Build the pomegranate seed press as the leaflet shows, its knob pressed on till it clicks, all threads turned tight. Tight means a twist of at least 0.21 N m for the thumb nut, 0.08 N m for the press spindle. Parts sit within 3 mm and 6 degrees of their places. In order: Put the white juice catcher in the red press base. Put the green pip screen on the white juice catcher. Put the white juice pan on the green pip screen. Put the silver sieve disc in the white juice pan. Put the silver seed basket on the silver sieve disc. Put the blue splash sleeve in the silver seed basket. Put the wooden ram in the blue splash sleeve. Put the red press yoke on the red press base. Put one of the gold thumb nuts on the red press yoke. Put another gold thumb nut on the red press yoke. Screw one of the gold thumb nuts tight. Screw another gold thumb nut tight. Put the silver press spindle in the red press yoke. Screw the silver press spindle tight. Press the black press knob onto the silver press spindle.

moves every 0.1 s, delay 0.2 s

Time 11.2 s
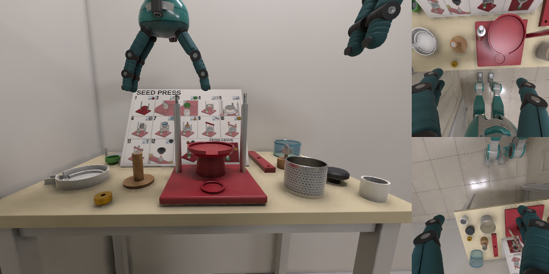C510 R561482291500600501400500507126t500425646i512574647m488574647e624438253 L482488325501600501600499493126t500575645i512426647m488426647e413441296 E504509

hold
B500497500
B501490500
B502483500
B502478500
B502480500
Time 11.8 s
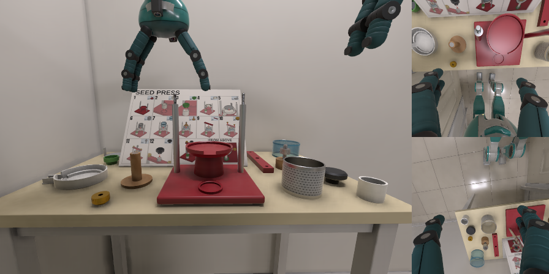C510 R561482291500600501400500507126t500425646i512574647m488574647e625438253 L482488325501600501600499493126t500575645i512426647m488426647e414441296 E504509

B501487500
B501495500
B503496500
B508491501
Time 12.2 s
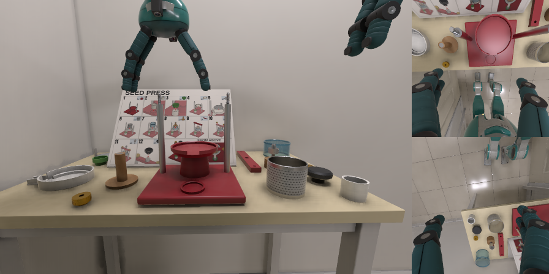C510 R561482291499600501400499507126t500425646i512574647m488574647e624438253 L482488325501600501600499493126t500575645i512426647m488426647e413441296 E504509

B512484501
B516478501
B520474502
B523471503
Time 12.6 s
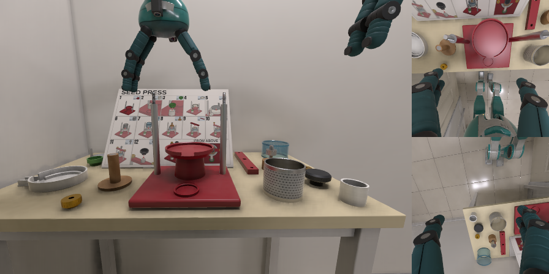C510 R561482291500600501400500507126t500425646i512574647m488574647e623437252 L482488325501600501600499493126t500575645i512426647m488426647e412441295 E504509

B525468502
B526466502
B526465502
B526465503
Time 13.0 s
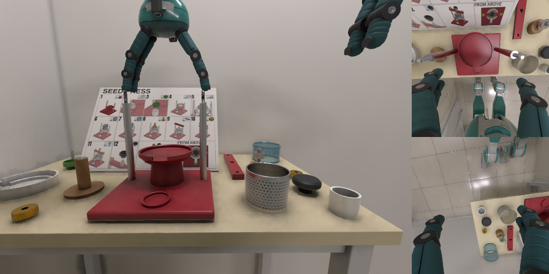C510 R561482291500600501400500507126t500425646i512574647m488574647e624438253 L482488325501600501600499493126t500575645i512426647m488426647e413441296 E504509

B525467503
B524469502
B521473502
B518477502
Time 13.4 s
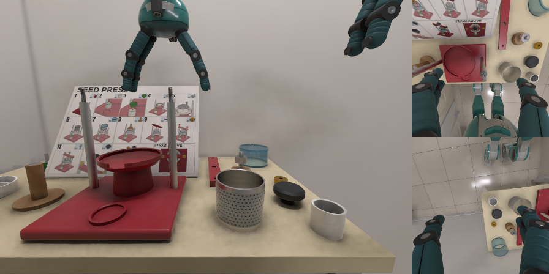C510 R561482291500600501400500507126t500425646i512574647m488574647e623437252 L482488325501600501600499493126t500575645i512426647m488426647e412441295 E504509

B514481501
B510486501
B506493501
hold
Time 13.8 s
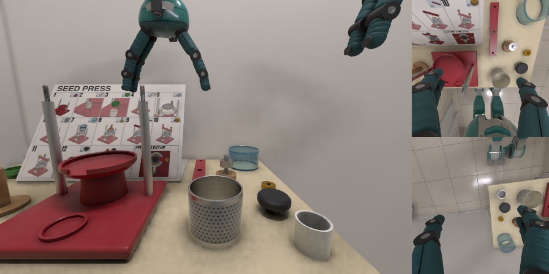C510 R561482291500600501400500507126t500425646i512574647m488574647e624437253 L482488325501600500600499493126t500575645i512426647m488426647e413441296 E504509

hold
hold
hold
hold
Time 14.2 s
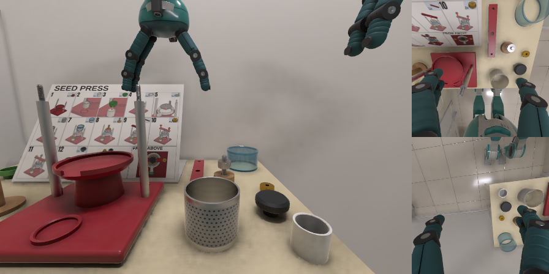C510 R561482291500600501400500507126t500425646i512574647m488574647e625438253 L482488325501600501600499493126t500575645i512426647m488426647e414441296 E504509

hold
hold
hold
R498503500t500502500i500498500m500498500 L489498502500496500500t500497500i500503500m500503500
R495507500t500511500i500489500m500489500 L476496505500490500500t500489500i500511500m500511500
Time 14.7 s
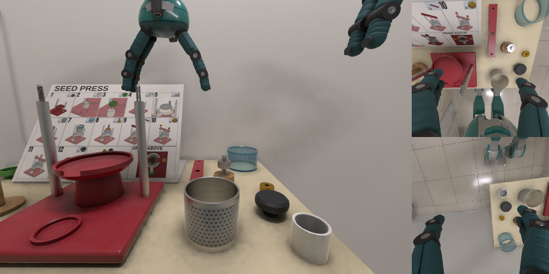C510 R561482291500600501400500507126t500425646i512574647m488574647e624438253 L482488325501600501600499493126t500575645i512426647m488426647e413441296 E504509

R492511500t500512500i500488500m500488500 L463494508500486500500t500488500i500512500m500512500
R490514501t500510499i500489499m500489499 L455492509500483500500t500490500i500511500m500511500
R488517501t500507499i500490499m500490499 L452492510500481500500t500493500i500511500m500511500
R487519500t500506500i500489500m500489500 L452492510500481500500t500494500i500511500m500511500
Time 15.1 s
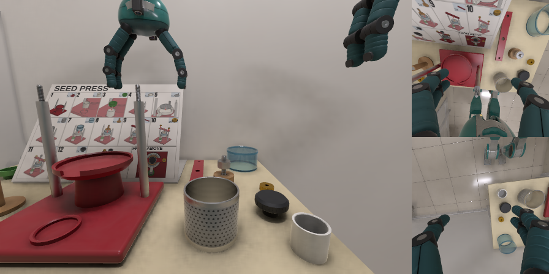C510 R558487291500600501400500507107t500437646i512561647m488561647e623438256 L467485329501600501599499513107t500563646i512439647m488439647e403441291 E504509

R487520500t500506500i500488500m500488500 L452493510500481501500t500494500i500511500m500511500e476498481
R486520500t500506500i500488500m500488500 L451495511500480501500t500494500i500511500m500511500
R486521501t500508500i500488500m500488500 L451496511500480500500t500493500i500511500m500511500
R486521501t500508500i500488500m500488500 L451498510499481500500t500492500i500511500m500511500
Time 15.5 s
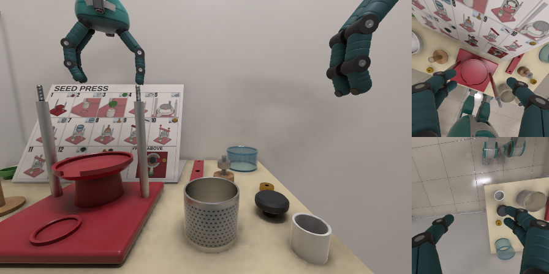C510 R552496291500600501400500507085t500445646i512547647m488547647e621440261 L446482333501600501591499542086t500555646i512452647m488452647e392442283 E504509

R486521500t500509500i500495500m500495500 L451499510500481501500t500491500i500505500m500505500
R486520500t500509500i500495500m500495500 L451499510500481501500t500491500i500504500m500504500
R486520501499500500500t500509500e489504515 L451499511500481500500t500491500
R486521501t500505500i500499500m500499500e488503515 L451499511500481501500t500500499i500504499m500504499e492500490
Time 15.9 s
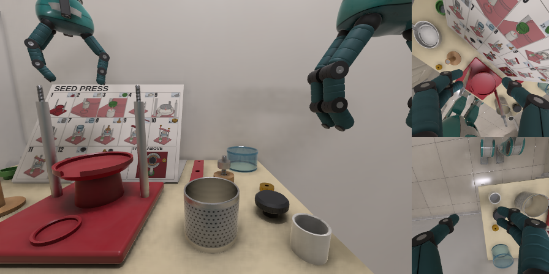C510 R546504291500600501400500507067t500454646i512538647m488538647e618442266 L427482337501600501577499564068t500546646i512461647m488461647e386443278 E504509

R486521501t500506499i500493499m500493499 L451499511500480501500t500490498i500511498m500511498
R486521500t500503500i500499500m500499500 L452499511500480501500t500497500i500502500m500502500
R487521500t500506500i500496500m500496500 L451500510500481501500t500488499i500506500m500506500
R488520501t500501500i500502500m500502500 L451499511500481501500t500501501i500495501m500495501
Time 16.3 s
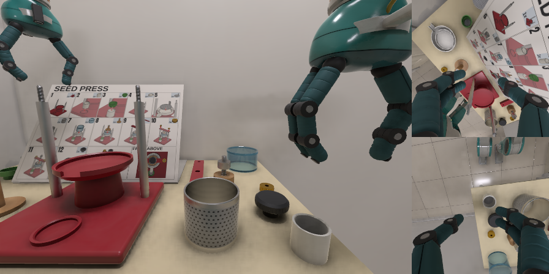C510 R540513291500600500400500507054t500462645i512533646m488533646e612444273 L405481342501600500554499584053t500538645i512468646m488468646e382444273 E504509

R491519501i500502500m500502500 L451500511500480501500
R494517500t500499500 L453504510500481501500
R497513500 L461518508501484501500t500502500
R499508500 L471533507501489501500
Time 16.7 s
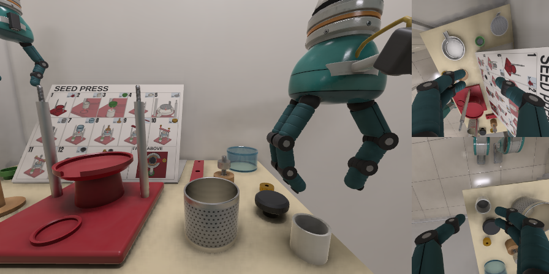C510 R535523292500600500400500507054t500464645i512534646m488534646e607449280 L380482347501600499523500597056t500537646i512464647m488464647e383446275 E504509

R500505500 L481543504500494501500i500499500m500499500
L490548502500497501500
L494550501501497500500e492511496
Re499496500 L494549501501497500500e494513496
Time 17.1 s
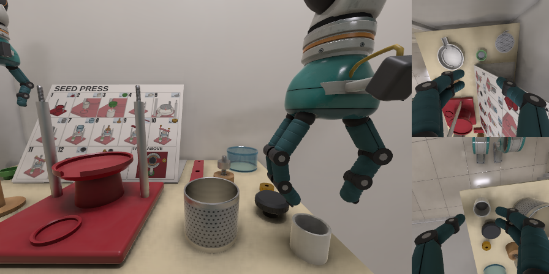C510 R535525292500600500400500507054t500464645i512535646m488535646e607450280 L371497349500600500512500599057t500538646i512464647m488464647e382450276 E504509

L494547501500498500500e496516499
L495545501500498500500e498515502
L496535501e499511502
L498522500
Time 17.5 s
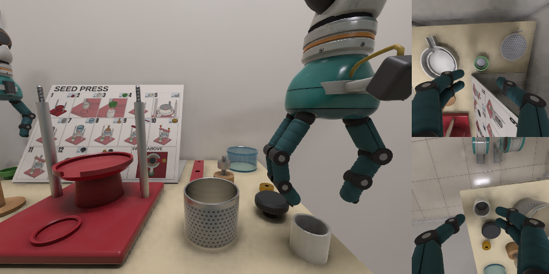C510 R535525292500600500400500507054t500464645i512535646m488535646e607449280 L369518349500600500508500600057t500538646i512463647m488463647e379457275 E504509

L499511500501499500500
L499505500
L499501500500500500500
hold
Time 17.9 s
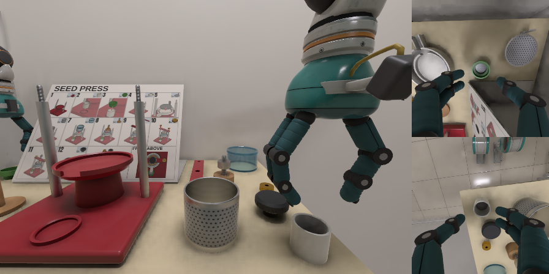C510 R535525292500600500400500507054t500464645i512535646m488535646e607449280 L368527349500600500507500600057t500538646i512463647m488463647e379461275 E504509

hold
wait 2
R499516500t500502500i500499500m500499500 L500516502t500497500i500502500m500502500
R498530501t500506500i500496500m500496500 L500530503t500493499i500505499m500505499
R498529502t500502500i500499500m500499500 L500530502t500497500i500502500m500502500
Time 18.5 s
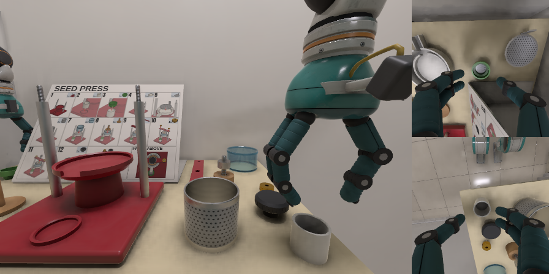C510 R535526292500600500400500507054t500464645i512535646m488535646e607449280 L367528350500600500507500600057t500538646i512463647m488463647e379461276 E504509

R499519501t500505499i500495499m500495499 L500520500t500497500i500503500m500503500
R501511499t500506500i500500501m500500501 L500510499t500495500i500510500m500510500
R500505500t500501500m500499500 L500504500i500510500m500510500
Rt500503500i500498500m500497500 Lt500495500i500505500m500505500
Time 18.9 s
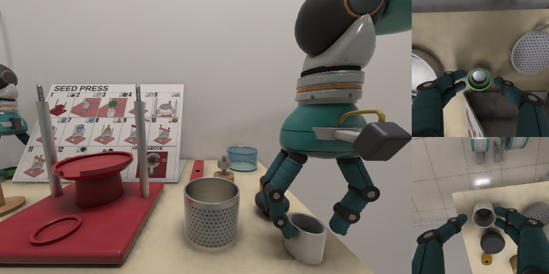C510 R534537292500600500400500507046t500469645i512532646m488531646e605456283 L368539350500600500507500600049t500533646i512467646m488467646e380465278 E504509

Rt500506499i500493499m500493499 Lt500499500i500501500m500499500
Rt500508498i500492499m500492499 Lt500494499i500503499m500502499
Rt500509498i500490499m500491499 Lt500490497i500507498m500507498
Rt500509498i500491499m500492499 Lt500488497i500508498m500509498
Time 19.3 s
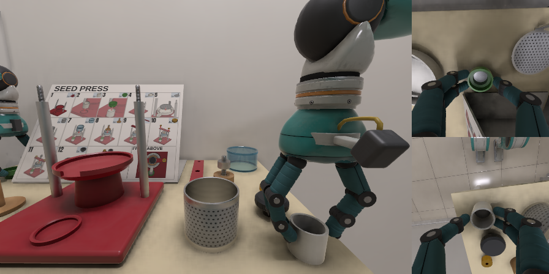C510 R534538292500600500400500507037t500474645i512529646m488528646e605457284 L367540350500600500507500600041t500530646i512472647m488472647e380466278 E504509

Rm500492499 Li500508498
R500498500t500510498i500492498 Li500509498
R498487500m500492498
R494474500
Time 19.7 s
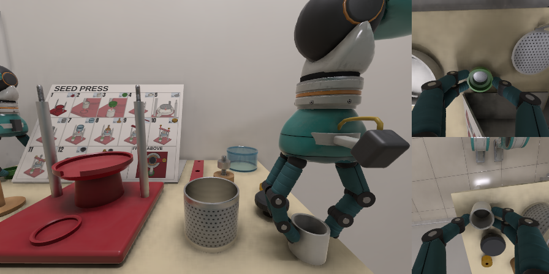C510 R534537292500600500400500507034t500475645i512527647m488526647e605457284 L367540350500600500507500600038t500529645i512473646m488473646e380466278 E504509

R484465500500498500500e488478502
R474461501500497499500
R465464502500497499500
R459470502500497500500
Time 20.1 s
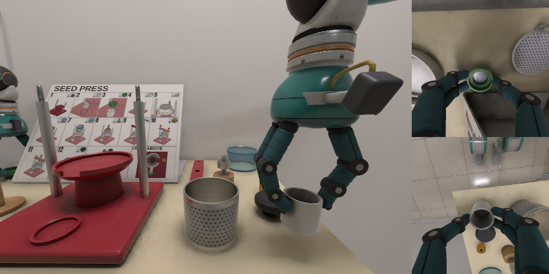C510 R527523292500600500400500505034t500475645i512527647m488526646e600448285 L367540350500600500507500600038t500529645i512473646m488473646e380466278 E504509

R455480502500496500500
R451488502500495500500e452491515
R449493502500495500500
R449495501500496500500
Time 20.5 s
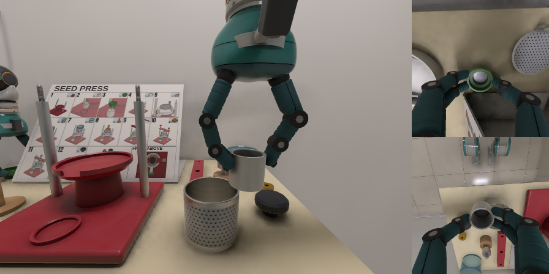C510 R510514293501600500400501500034t500475645i512527647m488526646e587444290 L367540350500600500507500600038t500529645i512473646m488473646e380466278 E504509

R449495502500496501500
R449495502500495501500e452499503
R448495502501495501500
R448496502501495501500
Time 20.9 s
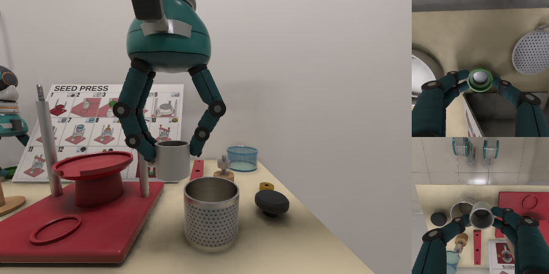C510 R488511293501600499400501493034t500475645i512527647m488526646e564443294 L367539350500600500507500600038t500529645i512473646m488473646e380466278 E504509

R449496502500495500500
R450497502500495500500e451504490
R452505501501496501500e453507488
R459517501501497501500e460513489
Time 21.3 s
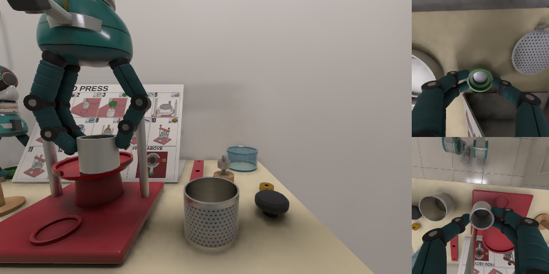C510 R462509294501600499401501484034t500475645i512527646m488526646e536445292 L367540350500600500507500600038t500529645i512473646m488473646e380466278 E504509

R475532501501498501500
R490542501
R498537501
R501525500
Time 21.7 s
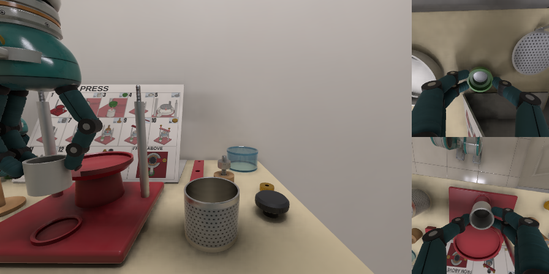C510 R450519294501600500402501481034t500475645i512527646m488526646e524450289 L367540350500600500507500600038t500529645i512473646m488473646e380466278 E504509

R501514500
R500507500
R500502500
hold
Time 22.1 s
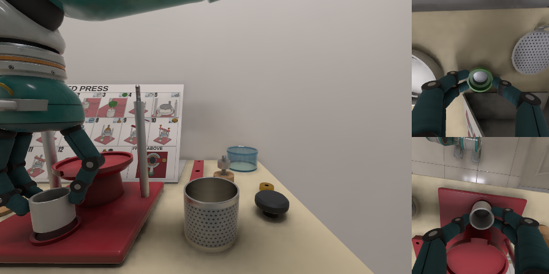C510 R450529294500600500402500481034t500475645i512527646m488526646e524458290 L367540350500600500507500600038t500529645i512473646m488473646e380466278 E504509

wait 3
R500501500500500499500
R499502500500500498500
R499503500501500498500
R500504501
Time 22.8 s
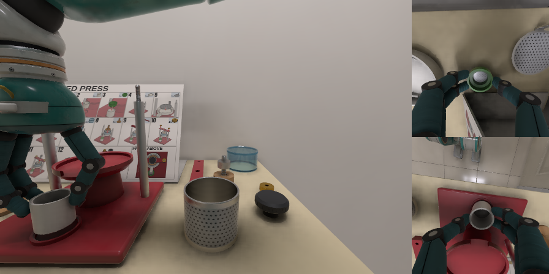C510 R450530294501600500402501481034t500475645i512527646m488526646e523458290 L367540350500600500507500600038t500529645i512473646m488473646e380466278 E504509

R500505501
R500506500
R500506500
R500504500
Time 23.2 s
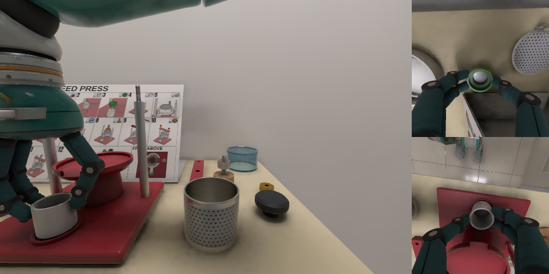C510 R450532294502600501402503481034t500475645i512527646m488526646e522459289 L367540350500600500507500600038t500529645i512473646m488473646e380466278 E504509

R500500500
hold
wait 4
Rm500493499 L500498500
R500501500t500505498i500496499m500497499 L501487499
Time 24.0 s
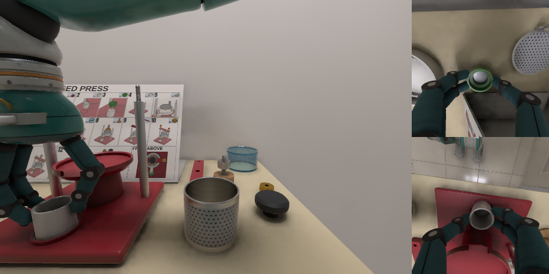C510 R450533294502600501402503481034t500475645i512527646m488526646e522460289 L367540350500600500507500600038t500529645i512473646m488473646e380466278 E504509

R500502500t500499500i500501500m500501500 L501473497500501500500
R500501500t500498500i500502500m500502500 L502459496500502500500
R500498500t500497500i500503500m500503500 L503451494500502500500
R500486500t500496500i500504500m500504500 L506452487500503500500
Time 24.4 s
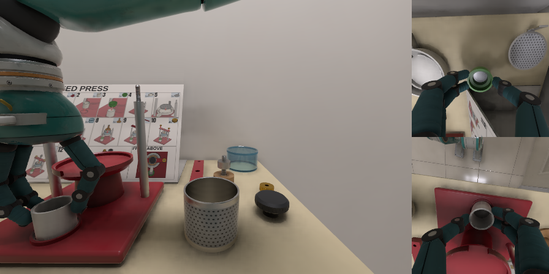C510 R450533294502600501402503481037t500474645i512528646m488527646e522460289 L368531349500600500508500600038t500529645i512473646m488473646e379463276 E504509

R502472500t500497500i500502500m500502500 L510458479499506500500
R510461499t500490500i500509500m500509500 L517471467499512500500
R520457499t500482500i500517500m500517500e523473504 L524484458500517499500
R533464499499500500500t500476500i500523500m500523500e534474507 L529490456500519499500
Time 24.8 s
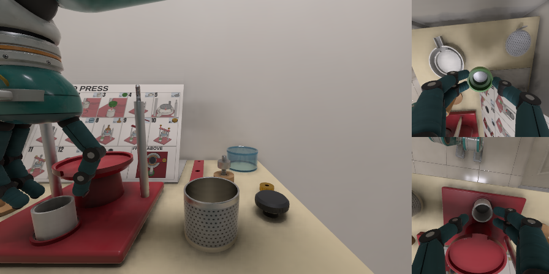C510 R452522294502600501402502481047t500468645i512533646m488532646e525454290 L373511340499600500519500598038t500529645i512473646m488473646e373454264 E504509

R544474498i500516500e544479509 L532491458499519499500
R550480498 L535492460499520499500
R551481497499500500500 L538491461499520499500
R551481497 L539490463499520499500
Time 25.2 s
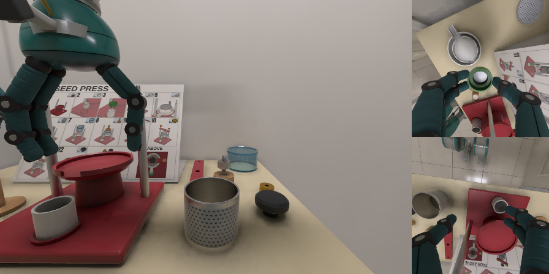C510 R470509294502600501402502481091t500446645i512553647m488553647e543444293 L386506321499600501547499588038t500529645i512473646m488473646e367450248 E504509

R550481497499500500500e552489498 L540491465499520499500
R549482497499500500500e550489494 L543492469499520499500
R547483498499500500500e547491491 L546492473499520499500
R536487499 L549496479499520499500
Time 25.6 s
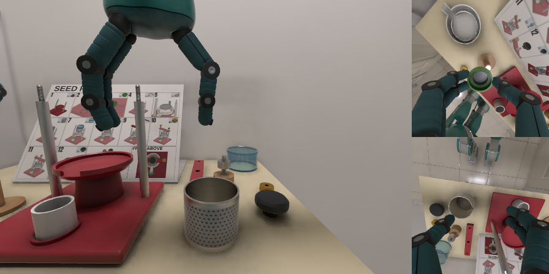C510 R489501292500600501402501481092t500445645i512554647m488554646e561441294 L402503307499600501568500573038t500529645i512473646m488473646e366449241 E504509

R524491499 L551501483499519499500
R512496499 L552505486499519499500
L551508489499519499500e514496537
L551512491499518499500
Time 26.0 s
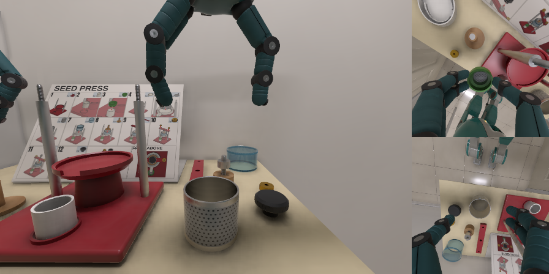C510 R503496292500600500402500481093t500445645i512554647m488554646e577438290 L423501298500600501587500550038t500529645i512473646m488473646e367448246 E504509

L549517494499517499500
R500500501 L539529496499513500500
L528537498500509499500
L515534499
